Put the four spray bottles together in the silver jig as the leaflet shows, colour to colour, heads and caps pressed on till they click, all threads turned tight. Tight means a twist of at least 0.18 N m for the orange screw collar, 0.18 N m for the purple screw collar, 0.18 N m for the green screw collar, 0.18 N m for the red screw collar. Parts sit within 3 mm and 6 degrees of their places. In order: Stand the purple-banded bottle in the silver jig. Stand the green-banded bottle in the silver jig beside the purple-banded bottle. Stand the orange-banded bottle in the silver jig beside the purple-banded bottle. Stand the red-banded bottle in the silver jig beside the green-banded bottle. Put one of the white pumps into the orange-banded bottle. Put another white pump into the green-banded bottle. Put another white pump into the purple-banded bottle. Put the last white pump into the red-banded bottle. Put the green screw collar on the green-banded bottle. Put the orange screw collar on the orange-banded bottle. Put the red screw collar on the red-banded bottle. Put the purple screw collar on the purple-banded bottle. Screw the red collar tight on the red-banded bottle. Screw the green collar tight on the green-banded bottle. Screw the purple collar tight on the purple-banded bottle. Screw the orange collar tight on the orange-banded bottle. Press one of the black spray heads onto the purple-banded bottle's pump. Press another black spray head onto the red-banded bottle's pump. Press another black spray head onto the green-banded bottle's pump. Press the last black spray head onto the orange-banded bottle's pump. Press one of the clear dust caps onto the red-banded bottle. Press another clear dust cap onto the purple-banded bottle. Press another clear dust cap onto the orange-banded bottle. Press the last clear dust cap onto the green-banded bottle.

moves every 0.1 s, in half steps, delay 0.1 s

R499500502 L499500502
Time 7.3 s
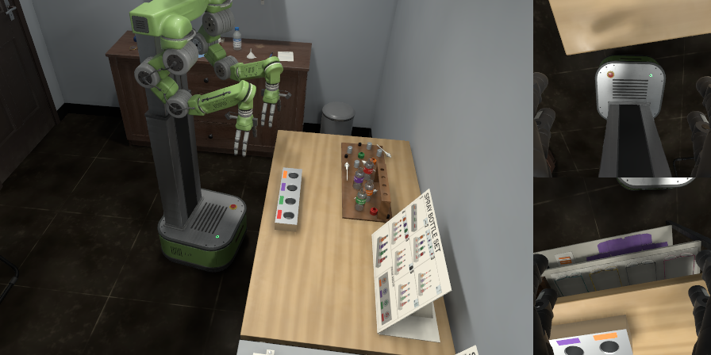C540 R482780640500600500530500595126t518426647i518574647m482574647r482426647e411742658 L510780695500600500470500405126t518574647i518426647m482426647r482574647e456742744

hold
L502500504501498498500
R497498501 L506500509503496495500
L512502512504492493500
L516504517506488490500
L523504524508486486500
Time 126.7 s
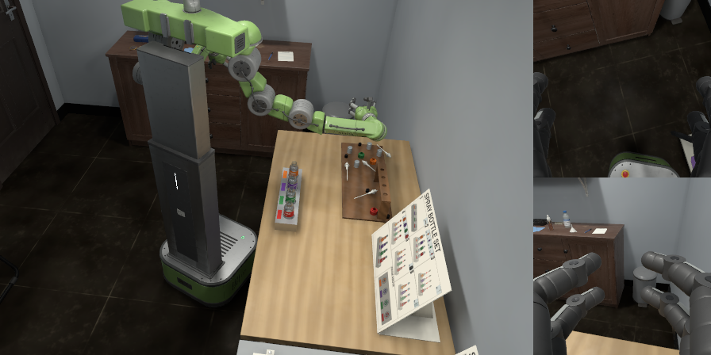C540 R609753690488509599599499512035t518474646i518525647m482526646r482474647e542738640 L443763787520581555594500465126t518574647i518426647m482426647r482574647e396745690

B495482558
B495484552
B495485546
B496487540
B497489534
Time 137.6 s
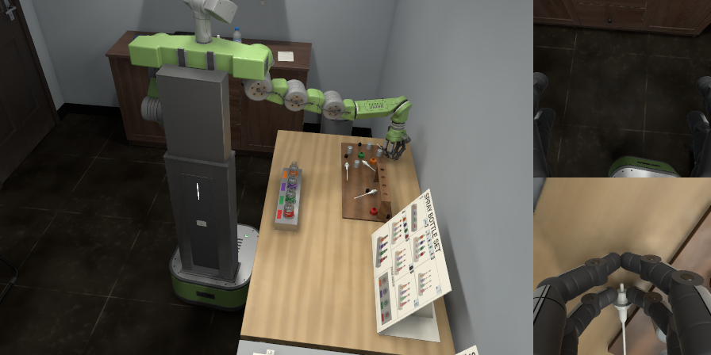C540 R653806657505599489409500459000t518493646i518506646m482511647r482488647e573742658 L415788777504581559600500493126t518574647i518426647m482426647r482574647e397771672

R491428499
R481414500
R473404502
R467400503
R467402503
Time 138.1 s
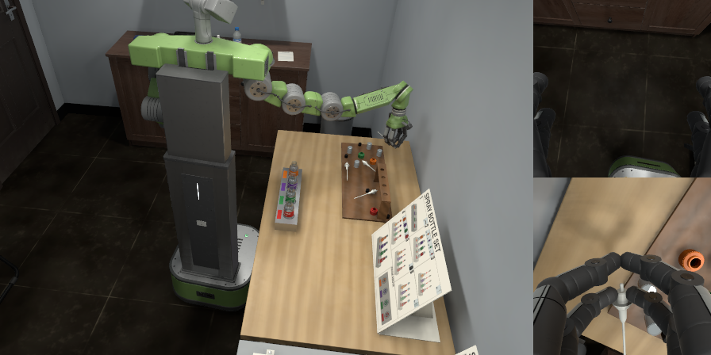C540 R649785658506599489409501458000t518493646i518506646m482511647r482488647e571742658 L415788777504581559600500493126t518574647i518426647m482426647r482574647e397771672

R471414501
R477428500
R483450501
R488468500
R493484500
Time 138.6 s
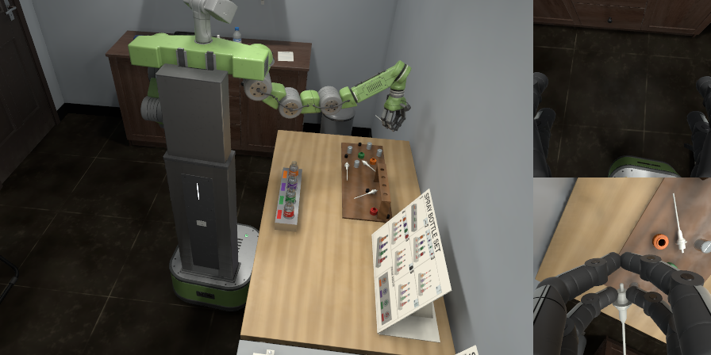C540 R644767658506599489409500458000t518493646i518506646m482511647r482488647e570735659 L415788777504581559600500493126t518574647i518426647m482426647r482574647e397771672

hold
hold
hold
B500501497
B499503489
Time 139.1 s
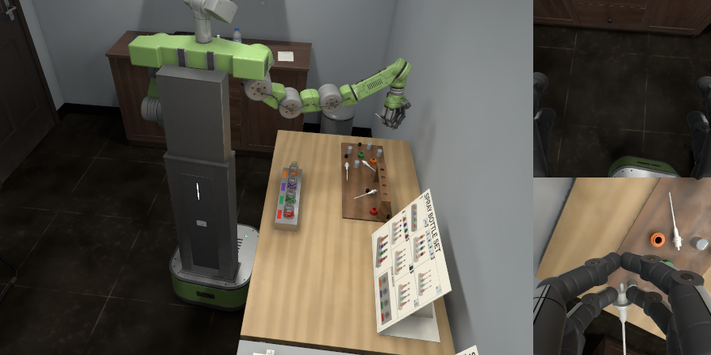C540 R643765658505599489409500459000t518493646i518506646m482511647r482488647e570733659 L415788777504581559600500493126t518574647i518426647m482426647r482574647e397771672

B499506478
B498509466
B498512455
B497515445
B497517437
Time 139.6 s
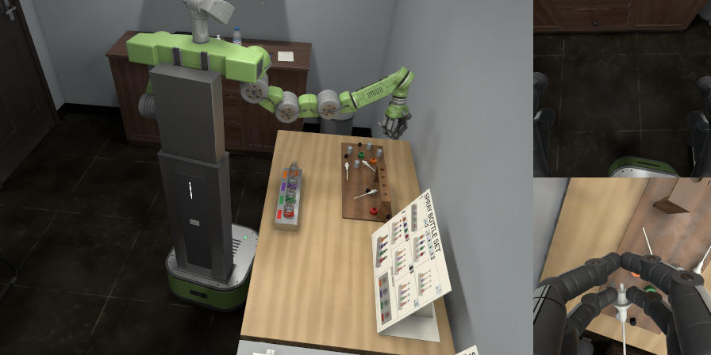C540 R638765629503599488404499472000t518493646i518506646m482511647r482488647e565733640 L429788779512581557598500479126t518574647i518426647m482426647r482574647e396771679

B497519431
B497520426
B497520423
B497520423
B497520424
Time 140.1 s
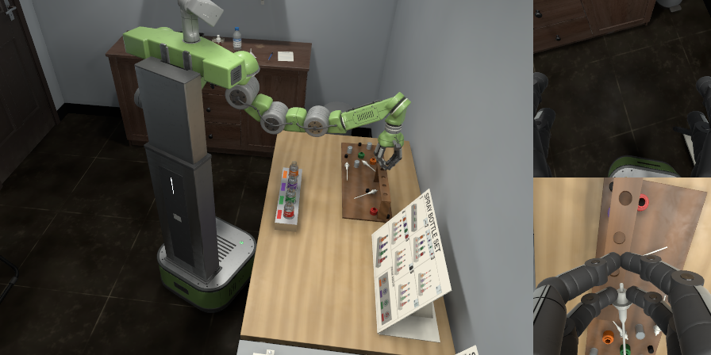C540 R618765582500599488400500497000t518493646i518506646m482511647r482488647e553733614 L453788779526581553589500455126t518574647i518426647m482426647r482574647e396771689

B497520427
B497519432
B497516440
B497514448
B498511458
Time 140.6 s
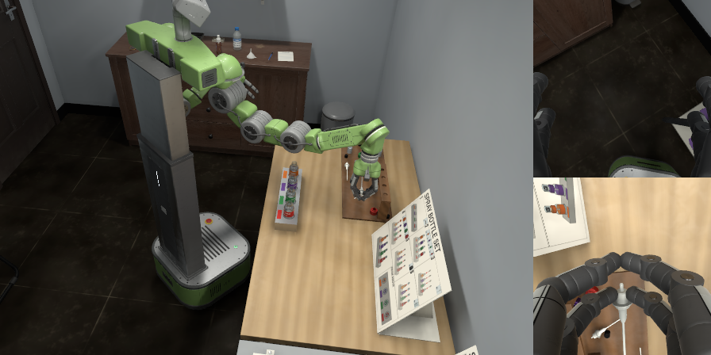C540 R584765538497599489403500524000t518493646i518506646m482511647r482488647e527733584 L479788772539581544574500433126t518574647i518426647m482426647r482574647e400771702

B499508468
B499505480
B499502491
B500501493
B501501484
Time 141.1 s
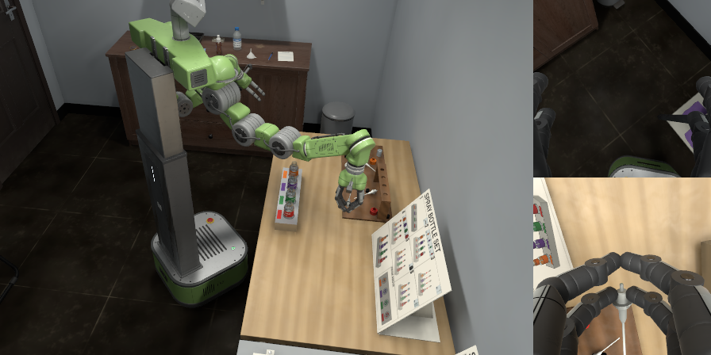C540 R574765528496599489405500531000t518493646i518506646m482511647r482488647e520733578 L485788769542581541569500428126t518574647i518426647m482426647r482574647e401771704

B501501471
B502502460
B503503450
B503503441
B503503434
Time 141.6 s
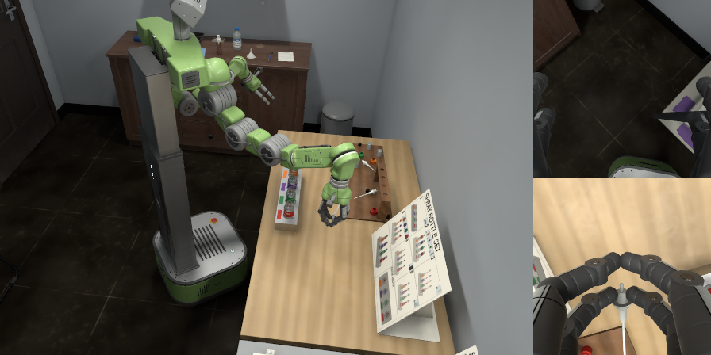C540 R552765505494599489411500546000t518493646i518506646m482511647r482488647e507733563 L504788757548581533556500417126t518574647i518426647m482426647r482574647e411771707

B504504429
B504504425
B504504423
B504504424
B504503426
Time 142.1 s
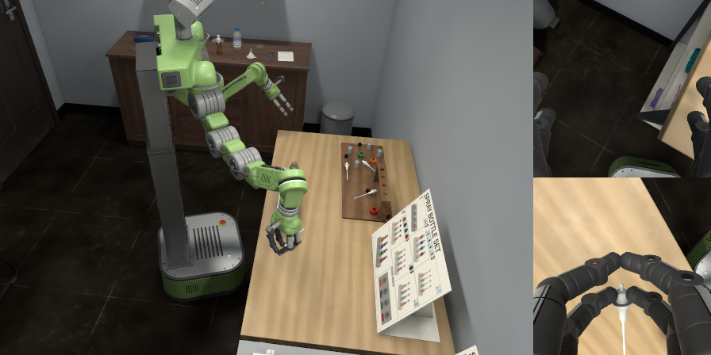C540 R505765475491599492428499569000t518493646i518506646m482511647r482488647e478733544 L530788731556581518531500405126t518574647i518426647m482426647r482574647e427771709

B503503431
B503503437
B503503445
B502502454
B501502465
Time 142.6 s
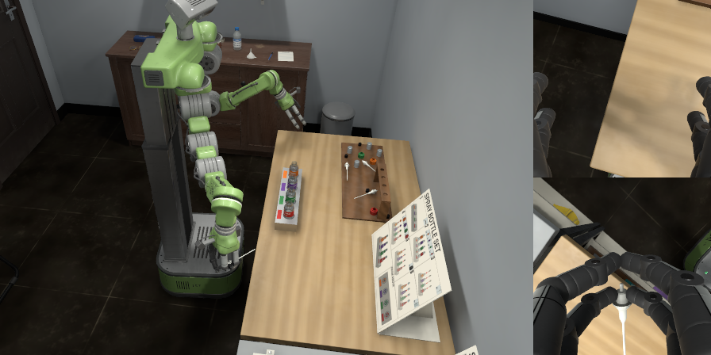C540 R463765461490599494445500584000t518493646i518506646m482511647r482488647e452733534 L545788705558581505508500400126t518574647i518426647m482426647r482574647e440771707

B501501477
B501501489
hold
hold
hold
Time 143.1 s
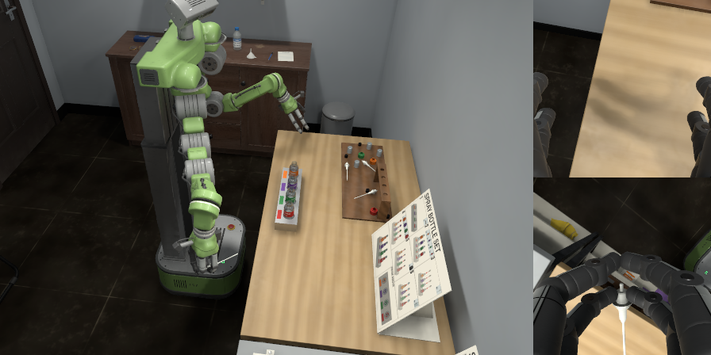C540 R455765460490599494449500586000t518493646i518506646m482511647r482488647e447733533 L548788700559581503504500400126t518574647i518426647m482426647r482574647e442771707

hold
R506494509499498502500
R518490516498494503500t500502499
R538486530493490507500
R556478542491486511500
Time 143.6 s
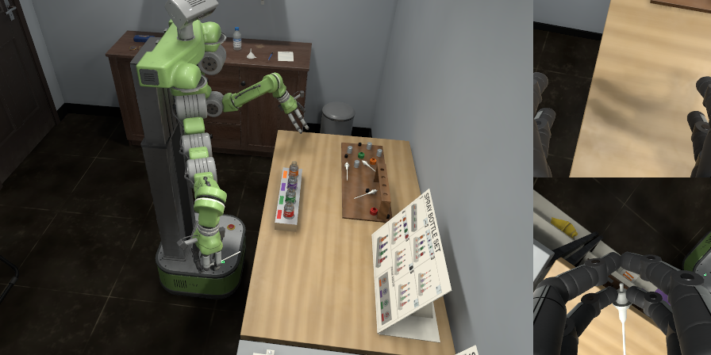C540 R460764463487599491445500584000t518493646i518506646m482511647r482488647e450734536 L547788699559581503504500400126t518574647i518426647m482426647r482574647e442771707

R574472555491482515500
R586468563488478519500
R590470567486476519500
R588470571484474518500e547496572 Le500502500
R584472578482472517500
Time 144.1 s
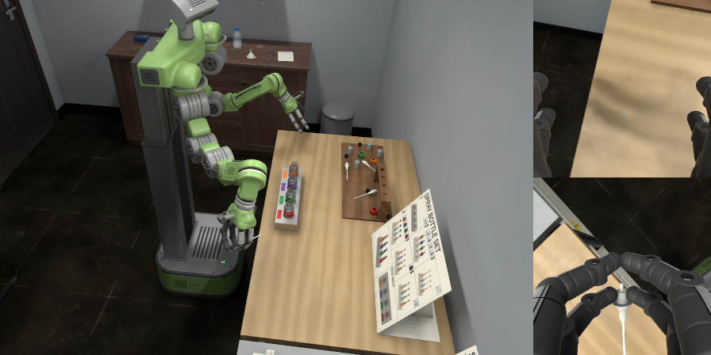C540 R482756479475593474429500570000t518492646i518505646m482511647r482488647e464734553 L548788700559581503504501400126t518574647i518426647m482426647r482574647e442771707

R581474583481472516500
R576478587480472513500
R571480591478470512500
R566482595474470512500
R563484600472468511500
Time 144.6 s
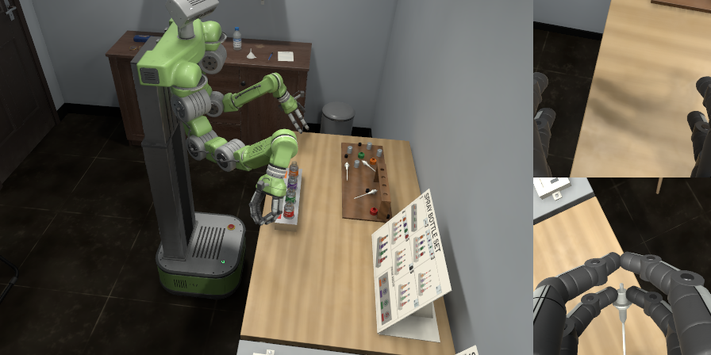C540 R501751499474583451413503550000t518492646i518505646m482511647r482488647e471742570 L548788700559581503504500400126t518574647i518426647m482426647r482574647e442771707

R556488603473468509500
R551492604472468506500
R547494607472466504500
R541496608470466503500
R535500611471466501500
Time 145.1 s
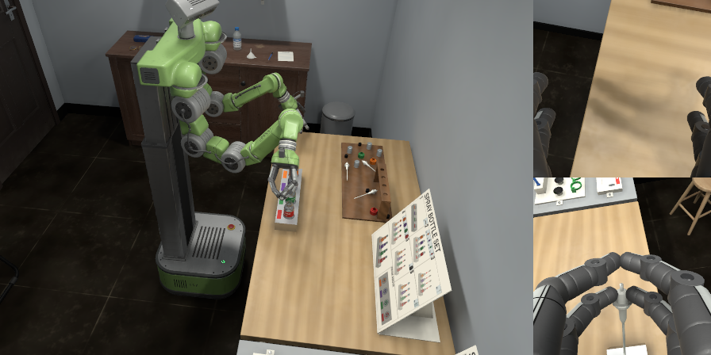C540 R517747526490564424402507519000t518492646i518505646m482511647r482488647e474761591 L548788700559581503504500400126t518574647i518426647m482426647r482574647e442771707

R531502613469464500500
R527502613471464498500
R524504614471464498500
R519504613470464495500
R517508614469464493500
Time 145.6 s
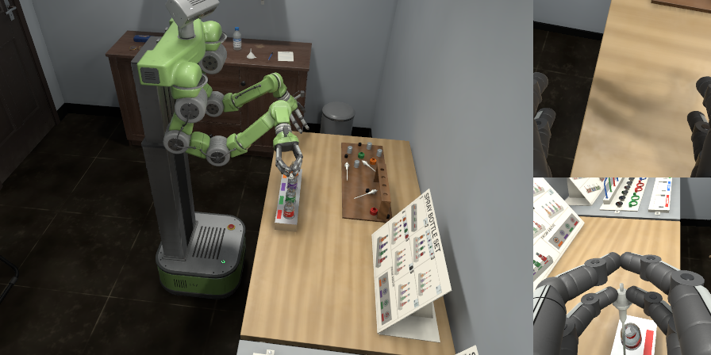C540 R526747560522538410402509480000t518492646i518505646m482511647r482488647e450767610 L547788700559581503504500400126t518574647i518426647m482426647r482574647e442771707

R515512613472464492500
R513514612472464492500
R509514614473466490500
R504514615474466489500
R503514613474464489500
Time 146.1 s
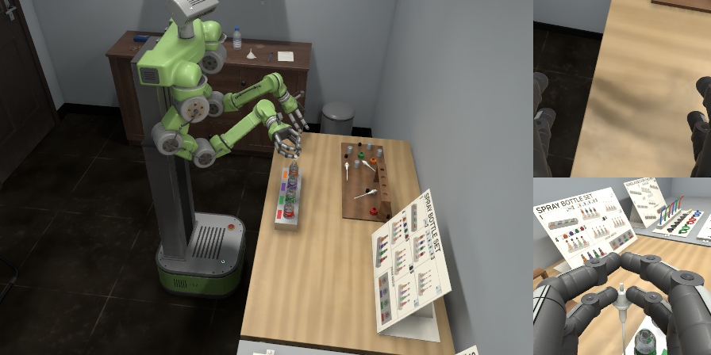C540 R531749591553511416415507448000t518492646i518505646m482511647r482488647e435772610 L548788700559581503504500400126t518574647i518426647m482426647r482574647e442771707

R504516608473466490500
R504514596476470490500
R503512579482474491500
R502508553487482494500
R502506532492490497500
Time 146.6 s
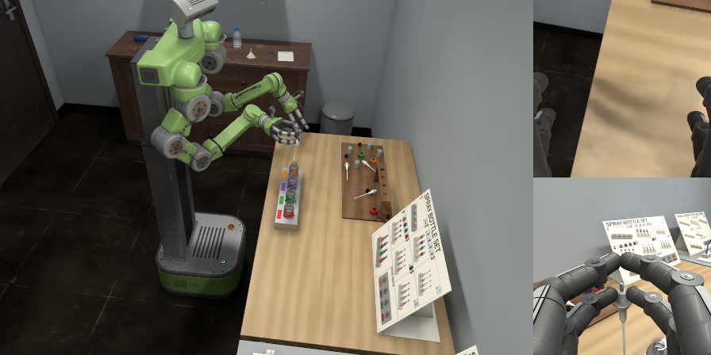C540 R532751615572492431431501428000t518492646i518505646m482511647r482488647e432775608 L548788700559581503504500400126t518574647i518426647m482426647r482574647e442771707

R500504514496494500500
hold
hold
hold
R497500501
R496506500501500498500
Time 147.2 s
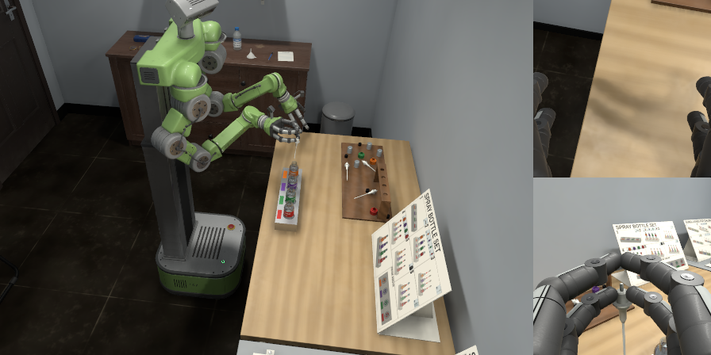C540 R533752617574490433433499426000t518492646i518505646m482511647r482488647e431775608 L548788700559581503504500400126t518574647i518426647m482426647r482574647e442771707

R494516499504500498500
R495530497506500499500
R497542498
R497550498
R497552501
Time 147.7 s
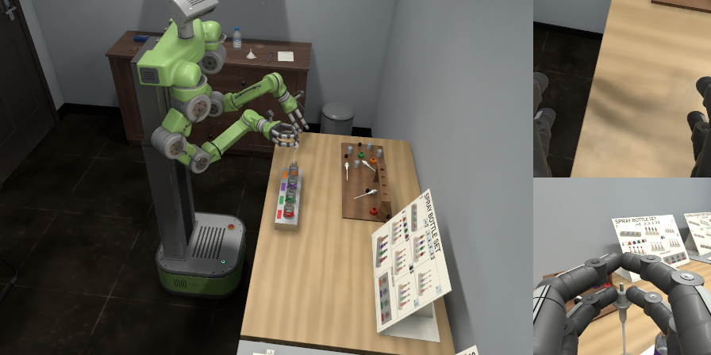C540 R532760617574491433433502426000t518492646i518505646m482511647r482488647e430777606 L548788700559581503504500400126t518574647i518426647m482426647r482574647e442771707

R497554501
R498552499
R500548500
R498542499
R497530501
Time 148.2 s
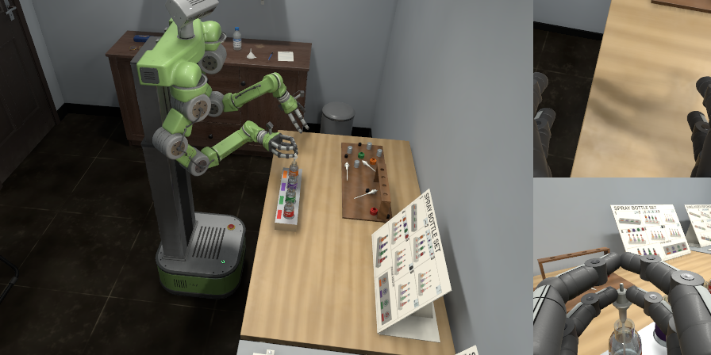C540 R532774617574491433433502426000t518492646i518505646m482511647r482488647e430780606 L548788700559581503504500400126t518574647i518426647m482426647r482574647e442771707

R497520501
R498512499t500501500i500498499m500495498r500506498
R498506499t500495500i500505500m500501499r500500499
Rt500489501i500512501m500507500r500494500
Rt500488501i500514501m500509500r500492500
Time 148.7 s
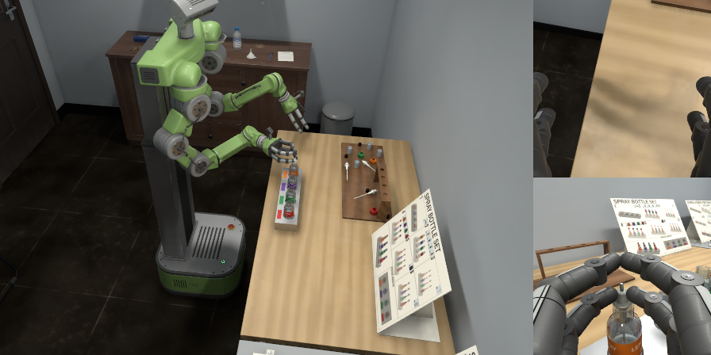C540 R532778617574491433433502426002t518490646i518508646m482512647r482487647e430780606 L548788700559581503504500400126t518574647i518426647m482426647r482574647e442771707

Rt500492500m500508500r500492500
Rr500496500
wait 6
R498500499
hold
hold
R498498499
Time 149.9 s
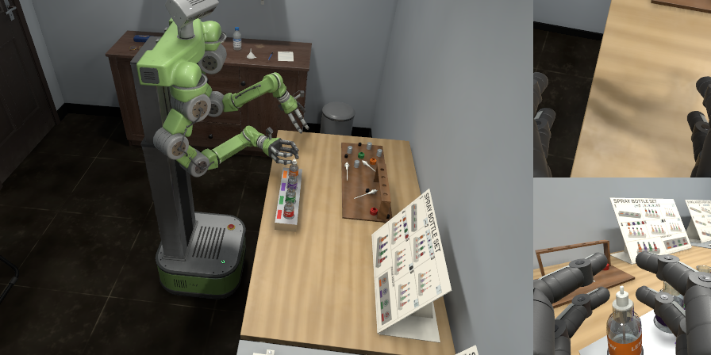C540 R532778617574491433433502426025t518480646i518520647m482521647r482480647e430780606 L548788700559581503504500400126t518574647i518426647m482426647r482574647e442771707

hold
R498496499
R498484499
R498466499
R498442499
R497424501
R497434501
